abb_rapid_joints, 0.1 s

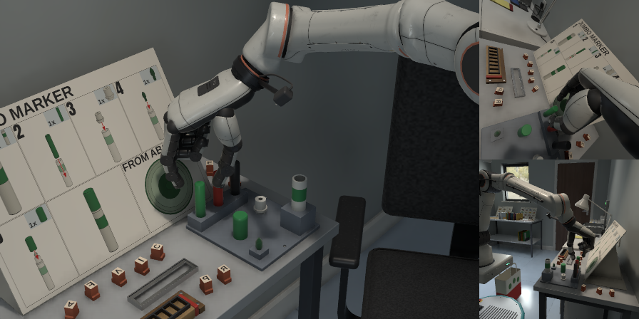R joints 12 22 88 25 65 -97, 702 1 107, 3 4 -100, 69 72 5, 27, tips 21 33 176, 21 100 178, 9 62 106, -14 57 94, -30 55 85. Torso joints 359. Camera -64 743 812, 57 -63 -53, -74 -67 -1
MoveAbsJ [12.3,22.0,87.7,24.6,64.6,-96.5], vmax, fine, tool0;
g_MoveTo 26.9;
Set_thumb [21.4,32.7,176.3];
Set_index [21.5,100.1,178.2];
Set_middle [8.8,61.6,105.9];
Set_ring [-14.0,57.1,94.1];
Set_little [-30.4,55.2,85.1];
Set_torso [358.8];

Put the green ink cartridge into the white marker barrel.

MoveAbsJ [12.3,22.2,88.4,25.4,63.7,-97.1], vmax, fine, tool0;
g_MoveTo 27.0;
Set_thumb [21.5,32.5,176.3];
Set_index [21.4,100.3,177.9];
Set_middle [8.7,61.7,106.1];
Set_ring [-13.9,57.1,94.1];
Set_little [-29.8,55.2,84.7];
